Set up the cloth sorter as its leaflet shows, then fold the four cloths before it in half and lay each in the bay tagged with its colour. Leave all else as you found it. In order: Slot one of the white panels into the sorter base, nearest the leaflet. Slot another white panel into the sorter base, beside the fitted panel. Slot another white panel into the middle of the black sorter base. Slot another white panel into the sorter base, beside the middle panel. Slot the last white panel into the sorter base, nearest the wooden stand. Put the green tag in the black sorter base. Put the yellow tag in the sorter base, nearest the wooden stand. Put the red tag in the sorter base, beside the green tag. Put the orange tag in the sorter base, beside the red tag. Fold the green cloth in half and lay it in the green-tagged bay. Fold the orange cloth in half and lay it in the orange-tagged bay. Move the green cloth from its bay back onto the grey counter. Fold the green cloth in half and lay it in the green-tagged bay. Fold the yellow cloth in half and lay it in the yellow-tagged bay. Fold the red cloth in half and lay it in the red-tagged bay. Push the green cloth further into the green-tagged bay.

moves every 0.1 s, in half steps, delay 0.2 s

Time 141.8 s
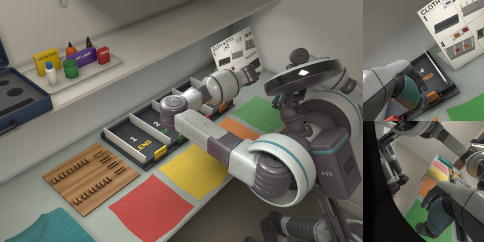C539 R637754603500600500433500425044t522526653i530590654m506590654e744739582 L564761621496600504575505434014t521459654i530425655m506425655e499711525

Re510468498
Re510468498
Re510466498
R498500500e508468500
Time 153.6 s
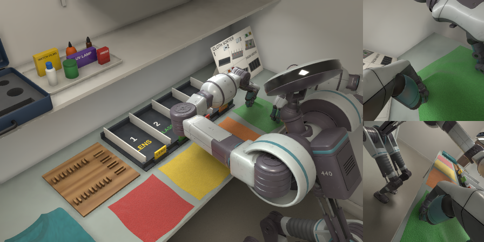C539 R637778603501600501434501425000t522554654i530571655m506562655e751716581 L603778637501600501434501425000t520452652i529441654m506443652e510725532

Rt499501500i500491499
Rt500504499i499494498m500498499
Rt501514495i499489496m501495498
Rt502525490i498484493m501492496
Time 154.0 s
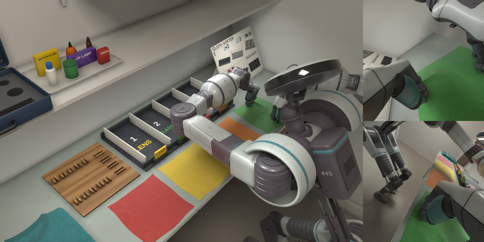C539 R637778603501600501434501425000t522552654i531567656m506561655e751716581 L603778637501600501434501425000t520452652i529441654m506443652e510725532

Rt503528488i499481492m501491495
hold
hold
hold
hold
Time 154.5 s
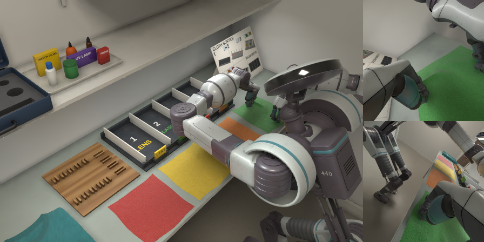C539 R637778603501600501434501425000t521555653i532565655m506560654e751716581 L603778637501600501434501425000t520452652i529441654m506443652e510725532

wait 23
R498494498498500502500t502518493i497488495m500499499 L502494498t503484494i500509496m500498500
R496486498496500502500t499486503i498512502m499526505 L504486498t501512503i501478505m498474506
R498482498498500502500t498450503i498546503m499554504 L504480498t500538504i502449505m499443505
R500482498t497440500i502554500m499556501 L502480498t500548502i503434501m499443502
R500486500t501451498i498540499m501536498 L500484500t501542499i499452498m502463498
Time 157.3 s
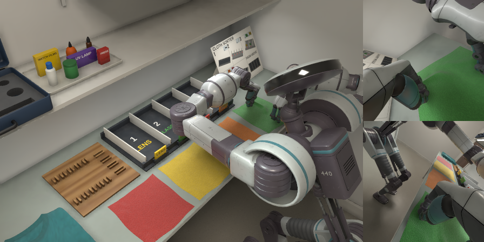C539 R636776603500600500434500425000t522555653i532567656m505563655e751716581 L603777636501600501434501425000t520453653i530440654m506438654e510724532

R500490500t501474496i498522496m501516497 L500488500t501527497m501483497
R500494502m501510498 Li498491497m501490498
hold
R500500500
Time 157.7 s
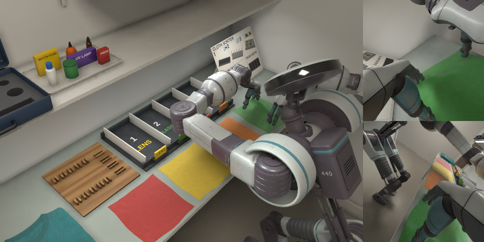C539 R636773602499600500434499425105t521494654i530620656m505618656e751716580 L604774636501600501434501425103t521503654i530379656m506381656e509723533

hold
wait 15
R500502500 L500502500
R500504500 L500504500
R500506500 L500504500
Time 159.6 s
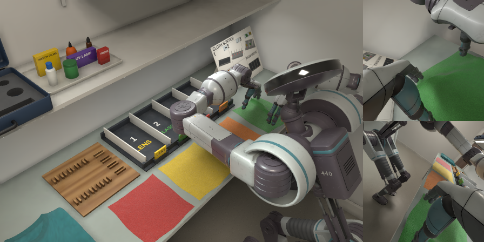C539 R636773603499600500434499425114t521491653i529625655m505625655e751716580 L604773636501600501434501425114t521509653i530375655m506375655e509722533

R500506500 L500506500
R500506500 L500506500
R500508500 L500508500
R500510500 L500508502
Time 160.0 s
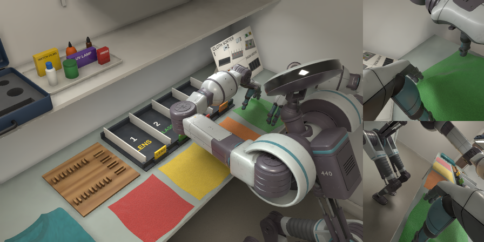C539 R636774603499600500434499425114t521491653i529625655m505625655e751716580 L604774636501600501434501425114t521509653i530375655m506375655e509723533

R500510500 L500510500
R500508500 L500508500
L500506500
hold
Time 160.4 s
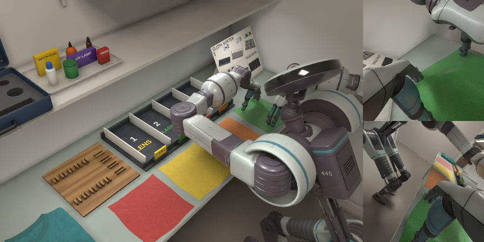C539 R636776603499600500434499425114t521491653i529625655m505625655e751716580 L604776636501600501434501425114t521509653i530375655m506375655e510724533

R500500500
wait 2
R500506500 L500504500
R500512500 L500508500
R500512500 L500512500
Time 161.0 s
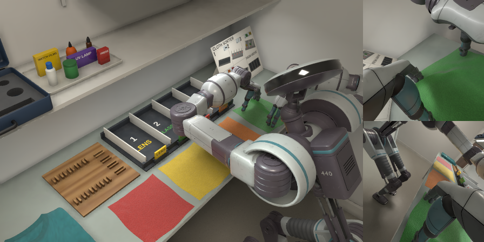C539 R636776603499600500434499425114t521491653i529625655m505625655e751717580 L604777636501600501434501425114t521509653i530375655m506375655e510725532

R500508500 L500510500
R500506500
hold
Rt501503501i500501500m500499500
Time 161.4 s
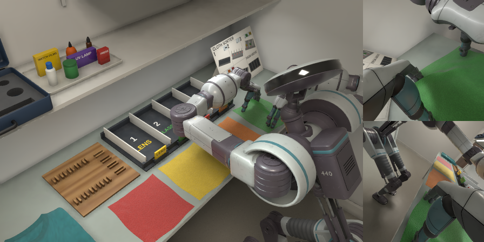C539 R636778603499600499434499425114t521491653i529625655m506625655e751717580 L604778636501600501434501425114t521509653i530375655m506375655e510726532

Rt501506501i500498500m500498500
Rt501511502i500495501m500496500 Lt500497501i500502500m500502500
Rt501520503i500491502m500493500 Lt500493501i500506500m500505500
R500506500498500500500t501527503i500488502m500490500 Lt500490500i500509500m500508500
Rt501525502i500488501m500491500 Lt500488500i500510500m500511500
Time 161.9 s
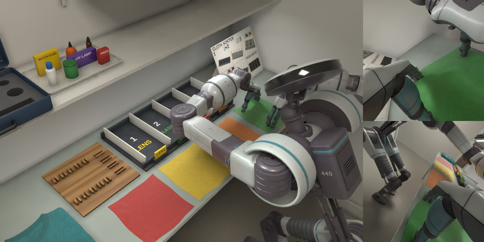C539 R636778603499600499434499425109t521493654i529621656m506625654e751717580 L604779636501600501434502425113t521509653i530376655m506375655e510726532

Rt501522501i500491501 Lt500489500i500510500m500512500
Ri500495499m500496500 Lt500489500i500510500m500512500
Rt501516499i500497499m500497500 Lt500494500i500505500m500511500
Rt501515499i500496498 Lt501495500i500504500m500505500
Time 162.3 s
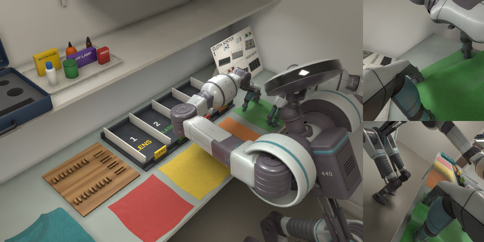C539 R637777603499600499434499425082t521509656i529607659m506614654e751717580 L604778636501600501434501425092t521498653i530388655m506383654e510726532

Rt501515498i500495499m500497500 Lt501495500m500505500
Rt501515498i500493499m500496500 Li500503500m500501500
Rt501516498i500492499m500494500 Lt501484500i500510500m500506500
Rt502518497i500488498m500491499 Lt501474498i500516499m500509499
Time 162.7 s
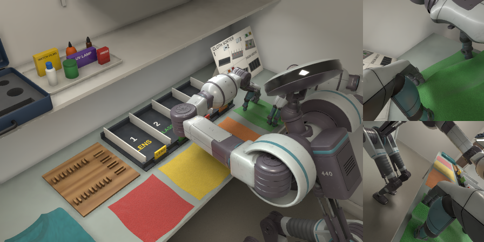C539 R637778603500600500434500425074t521514655i529607657m506611654e751716581 L604778636501600501434501425081t521493653i530394655m506390654e510726532

Rt502518496i500486497m500488499 Lm500509499
Rt501514497m500488499 Lt501484499i500509499m500508500
Rt500507499m500490500 Lt500495500i500505500m500508500
Rt500499501 Lt500502501
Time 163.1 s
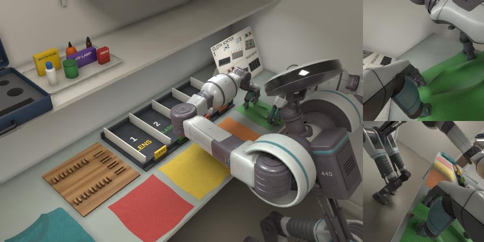C539 R636778603500600499434499425051t522527653i529597655m506601654e751717581 L604778636500600501434501425050t522474652i530408654m506399654e510726532

Rt499497501i501497500m500496500 Lm500506500
Rt500496501 Lm500504500
Rt499495501m500498501 Lt499504500
Ri500500501 Lm500503500
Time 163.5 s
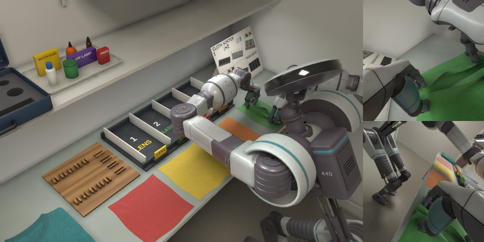C539 R636778602499600499434499425036t522534652i530590654m506591654e751717581 L604778636501600501434501425039t522469652i530412654m506406654e510726532

Lt499504501
Rt499495501m500499500
Rm500498500 Lt500503501
hold
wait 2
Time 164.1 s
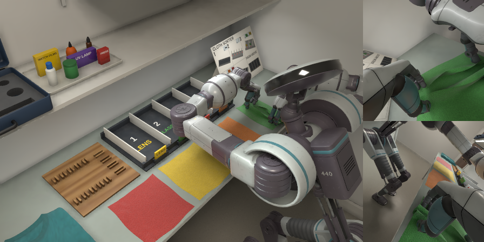C539 R636778602499600499434498425035t522533652i530590655m506588654e751717580 L604778636501600501434501425040t522471653i530413654m506408654e510726532

Rt499494501i500501500m500501500 Lt500504501i500498501m500500501
Rt499483503i500510502m500513502 Lt499516503i500487503m500488502
Rt500469503i500530502m500532502 Lt500527503i500471503m500472502
Rt499457500i500537499m500538500 Lt500538499i500466499m500472501
Rt501462498i500530496m500533498 Lt501534497i500472496m500473498
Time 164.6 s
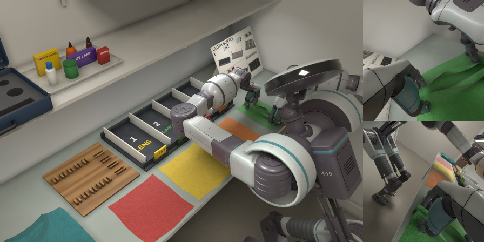C539 R636778602499600499434498425043t522530653i530594656m506593655e751717581 L604778636501600501434501425051t521475654i530405656m506402655e510726533

Rt501468495i500515496m500525496 Lt501532493m500484498
Rt501477493i500508498m500521497 Li500491497m500485498
Rt501481492m500508498 Lt500504499m500490499
Rt500489495m500496501 Lt499496502i500499500m500493499
